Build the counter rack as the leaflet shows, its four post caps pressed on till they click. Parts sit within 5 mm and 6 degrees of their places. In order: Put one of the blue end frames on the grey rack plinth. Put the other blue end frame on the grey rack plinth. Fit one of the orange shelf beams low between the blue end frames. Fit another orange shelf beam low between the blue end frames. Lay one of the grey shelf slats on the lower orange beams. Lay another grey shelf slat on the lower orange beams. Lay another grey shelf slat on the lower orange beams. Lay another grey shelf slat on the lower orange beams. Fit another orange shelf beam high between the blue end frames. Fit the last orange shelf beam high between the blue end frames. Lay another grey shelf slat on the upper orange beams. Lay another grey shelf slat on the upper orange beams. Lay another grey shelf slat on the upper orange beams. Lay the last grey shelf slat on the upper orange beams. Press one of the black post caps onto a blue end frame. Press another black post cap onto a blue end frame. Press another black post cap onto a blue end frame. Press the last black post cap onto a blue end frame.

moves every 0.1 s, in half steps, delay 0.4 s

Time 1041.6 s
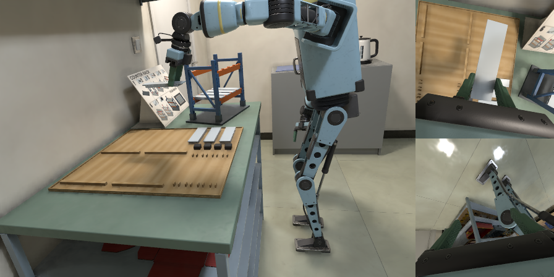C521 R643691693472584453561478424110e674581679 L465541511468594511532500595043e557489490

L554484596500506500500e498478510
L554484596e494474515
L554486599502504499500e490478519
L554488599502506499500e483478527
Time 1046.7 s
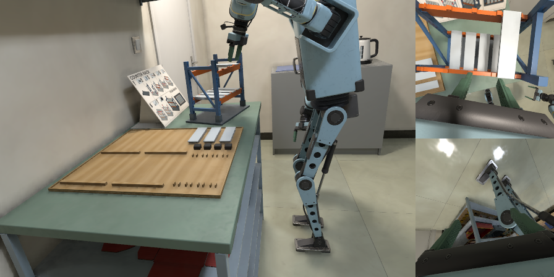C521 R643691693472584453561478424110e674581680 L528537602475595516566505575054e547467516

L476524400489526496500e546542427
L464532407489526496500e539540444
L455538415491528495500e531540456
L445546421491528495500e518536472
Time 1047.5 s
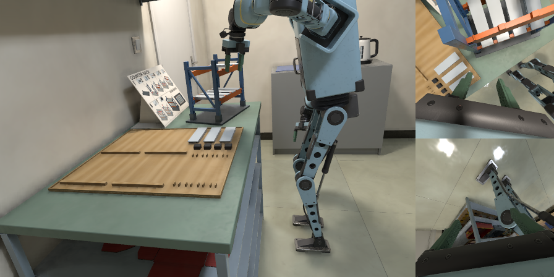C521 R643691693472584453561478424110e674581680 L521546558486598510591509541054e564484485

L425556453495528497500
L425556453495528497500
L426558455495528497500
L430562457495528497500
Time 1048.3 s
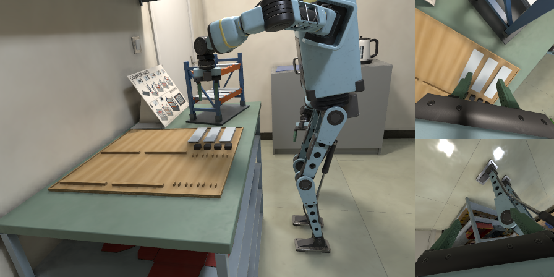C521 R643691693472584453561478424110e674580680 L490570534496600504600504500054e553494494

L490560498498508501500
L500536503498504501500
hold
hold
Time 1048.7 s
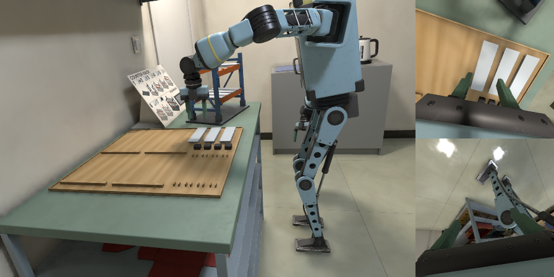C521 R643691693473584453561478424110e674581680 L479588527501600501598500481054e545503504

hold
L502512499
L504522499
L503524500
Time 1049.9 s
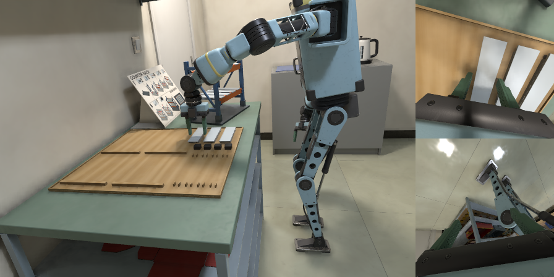C521 R643691693472584453561478424110e674581679 L479601527500600500598500478054e543510507

L500500500500498500460
L500500500502500499460
L500500500502500499490
L500502500500500500490
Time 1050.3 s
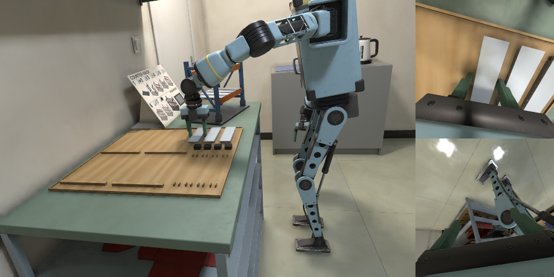C521 R643691693472584453561478424110e674581679 L479603527500600500598500478054e543510507

L501502502500500500490
hold
hold
hold
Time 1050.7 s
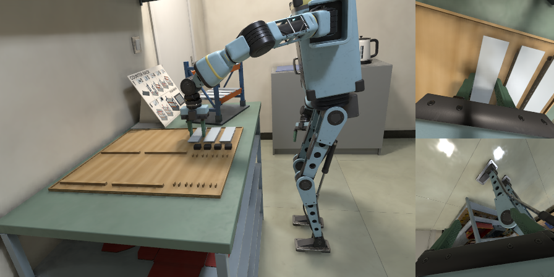C521 R643691693472584453561478424110e674581679 L479603527501600500598499479043e543510507

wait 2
L500474500
L500446500
L499418498501492502500
L502406499500482500500
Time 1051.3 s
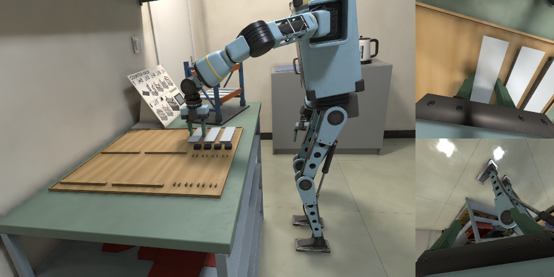C521 R643691693472584453561478424110e674581679 L479603527500600500598500479043e543510507

L500396500500476500500e513444484
L500392500499476498500
L499390498499476498500
L500394500500474500500
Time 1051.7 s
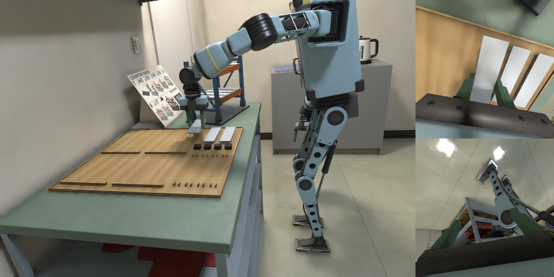C521 R643691693472584453561478424110e674581679 L479591527500600500598500483043e545505504

L501392502500474500500
L502390506502476499500
L506392516502476499500
L509398529499474498500e507450512
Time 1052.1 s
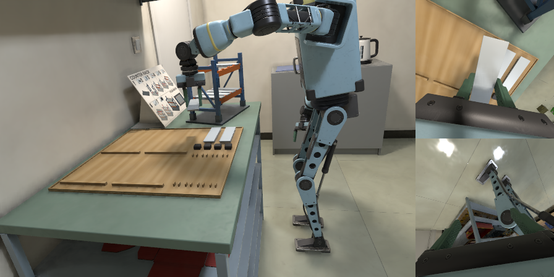C521 R643691693472584453561478424110e674580680 L479567527500600500600500501043e548493500

L517408548499474498500
L522420567500476500500
L527438582500476500500
L532458591499476498500
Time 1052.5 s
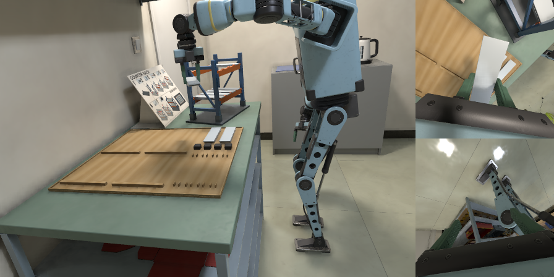C521 R643691693472584453561478424110e674580680 L480544529500600501598500520043e551485499

L534476600500474500500e491468536
L535486601502474499500
L535494601502476499500
L535500604500476500500
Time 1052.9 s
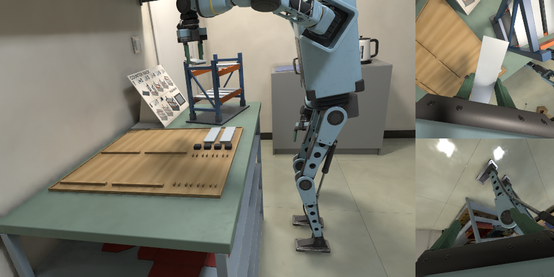C521 R643691693472584453561478424110e674581680 L485528545500600501592500539043e551475504

L535500604500474500500
L535500604502474499500e488476560
L536500603503476500500
L536502603501476502500
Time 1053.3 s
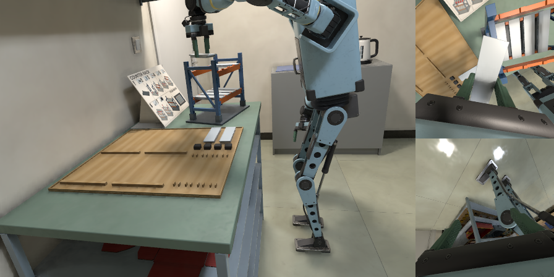C521 R643691693472584453561478424110e674581680 L493525570500600500582500557043e547469515

L536506603500474500500
L533512602500474500500
L531526597500476500500
L528542583500476500500e492504569
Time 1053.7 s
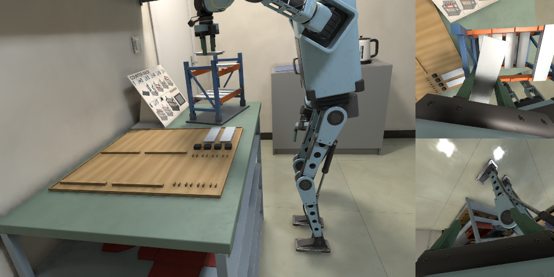C521 R643691693472584453561478424110e674581680 L500525590500600501571499570043e545465525

L518554553503482500500e492510543
L505554519503490500500
L500536500
L499510498
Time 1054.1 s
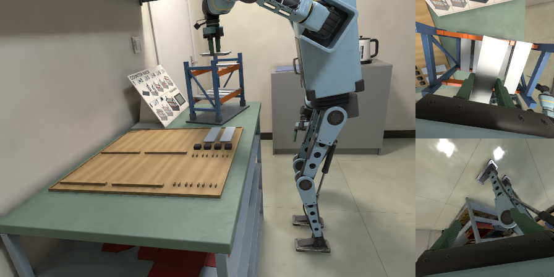C521 R643691693472584453561478424110e674581680 L507530611500600501557499582043e542464542

hold
hold
L500504500
L500510500
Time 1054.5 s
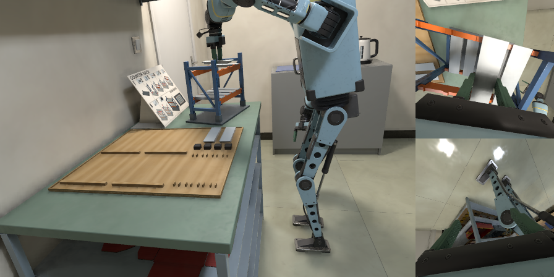C521 R643691693472584453561478424110e674581679 L508538616500600502551498586043e540466548

L501514502497500500500
L501512502
L501514502
L500516500
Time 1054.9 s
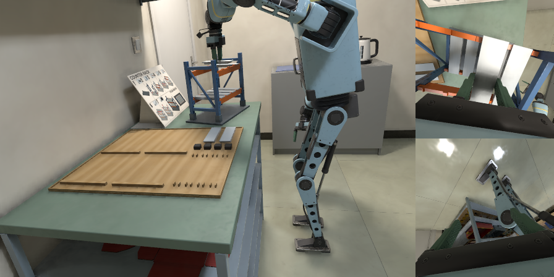C521 R643691693472584453561478424110e674581679 L509540616500600502551498586043e540467548

L499518498
L499516498
hold
hold
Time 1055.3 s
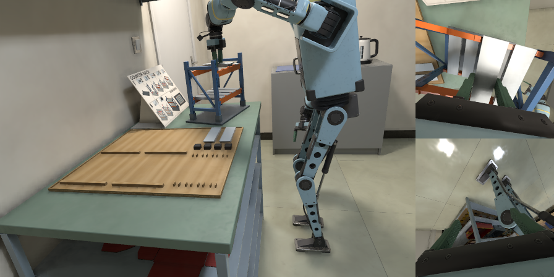C521 R643691693472584453561478424110e674581680 L509543616500600500551499586043e539468549

hold
L500500500500500500510
L500500500500500500506
hold
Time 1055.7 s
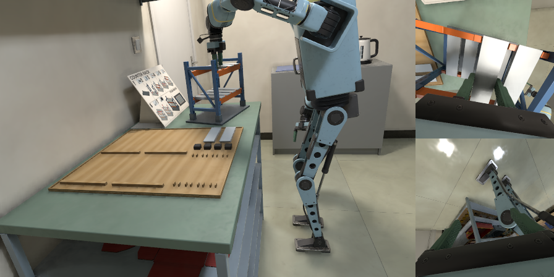C521 R643691693472584453561478424110e674581679 L509545616500600500551499586043e539469549

hold
hold
hold
L502476496
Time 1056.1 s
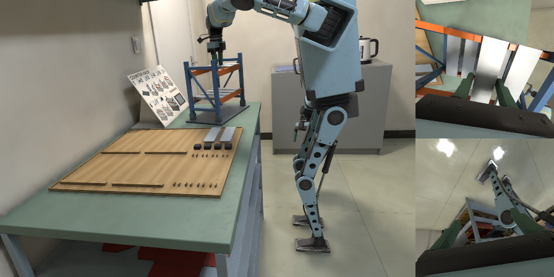C521 R643691693472584453561478424110e674581679 L509545616500600500551499586049e539469549

L507454489500502500505
L521460459500512500500
L535482426499522498500
L544494406499526498500
L547498401502528499500e529490398
L546500399500530500500
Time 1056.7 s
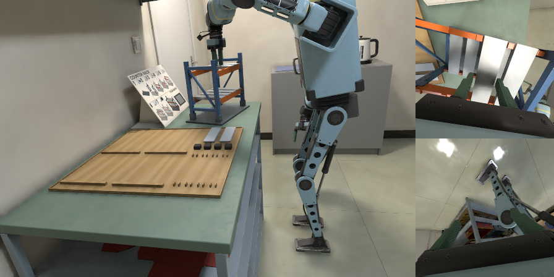C521 R643691693472584453561478424110e674581680 L509540615500600501551499586050e540467547

L544502400499530498500
L536510397499530498500
L524512394499530498500
L510518393499530498500
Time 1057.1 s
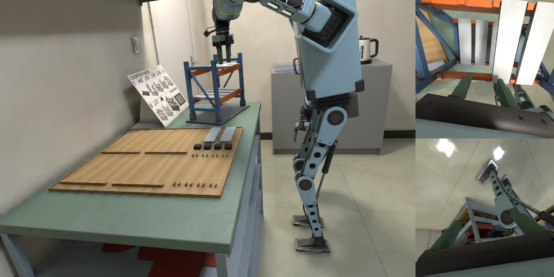C521 R643691693472584453561478424110e674580680 L519538594500600501568499573054e547464522

L495524395499530498500
L476530400500530500500e539562425
L461536407500530500500
L449540415499530498500
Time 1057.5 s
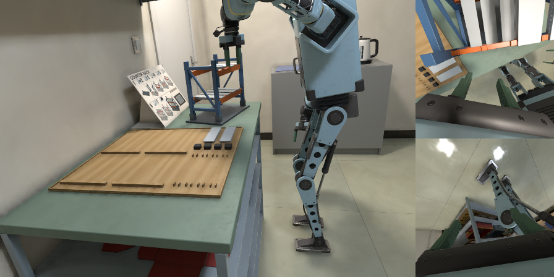C521 R643691693472584453561478424110e674580680 L526540572500600500583499555054e556471500

L439542421499530498500e511546475
L433548429500530500500
L432554434500530500500
L434560440500530503500
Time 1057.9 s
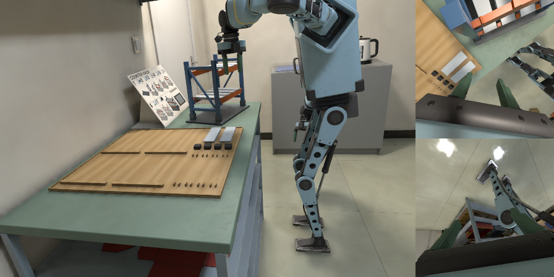C521 R643691693472584453561478424110e674580680 L521547550501600501594499535054e563483487

L441572445500530503500
L450584453500530500500
L458592462500530500500
L471600478500530503500
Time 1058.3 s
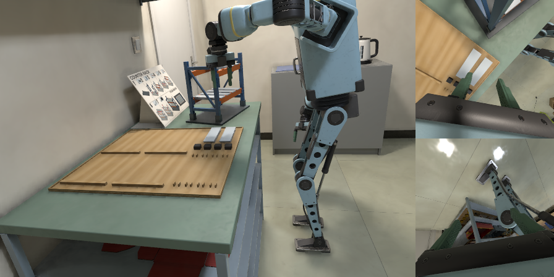C521 R643691693472584453561478424110e674581680 L507558534501600500599499513054e562490485

L484602490500528503500
L493590498501520502500
L498568501501510502500
L500536503
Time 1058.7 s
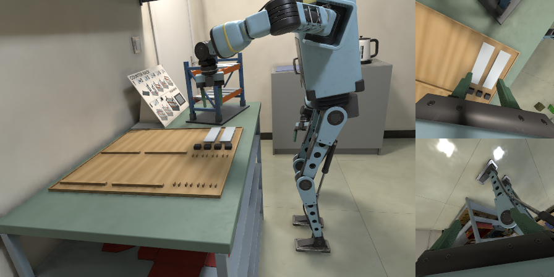C521 R643691693472584453561478424110e674581680 L497577524502600500600498491054e558498488

L498512501
hold
hold
hold
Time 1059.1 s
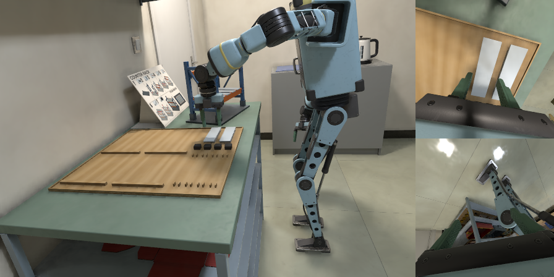C521 R643691693472584453561478424110e674581680 L496594523501600500598499478054e554503491

hold
L500508500
L501516502500502500500
L501520502
L500522500
L500522500
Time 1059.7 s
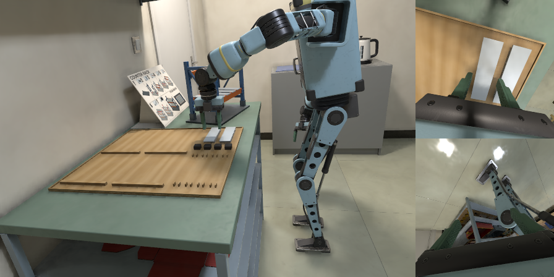C521 R643691693472584453561478424110e674581680 L495595523501600500598499478054e554504491

L500520500
L500520500
L500518500
L500510500
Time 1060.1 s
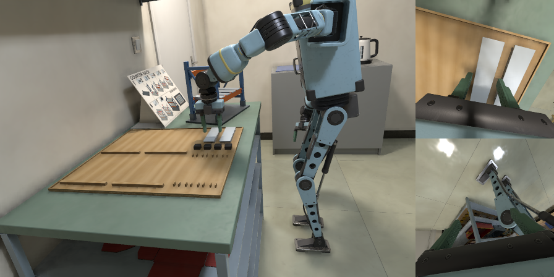C521 R643691693472584453561478424110e674581680 L495599523501600500597499477054e553505492

hold
L500500500500500500460
L500500500500500500460
L500500500500500500460
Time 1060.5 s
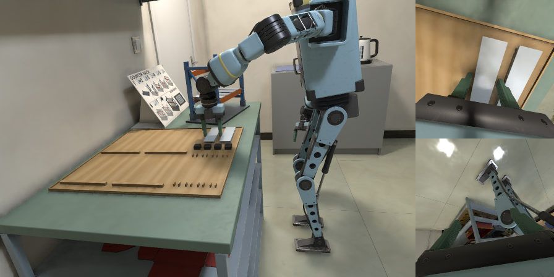C521 R643691693472584453561478424110e674581680 L496603523501600500597499477054e552507493

L500500500500500500490
L500500500500500500490
L500500500500500500490
hold
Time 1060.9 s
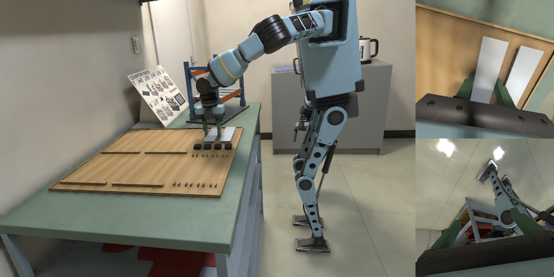C521 R643691693472584453561478424110e674581680 L495603523501600500597499477043e553507494

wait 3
L500474500
L500446500500498500500
L500422500500490500500
L500410500500482500500
L500398500500476500500
L500394500499474498500
L500392500499472498500e515462490
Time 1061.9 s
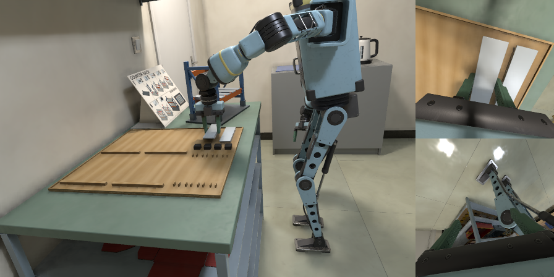C521 R643691693472584453561478424110e674581680 L495598523500600500598500478043e554505492

L500392500500472500500e512464493
L500392503500474500500e510464497
L501394507500474497500
L498394517500472500500
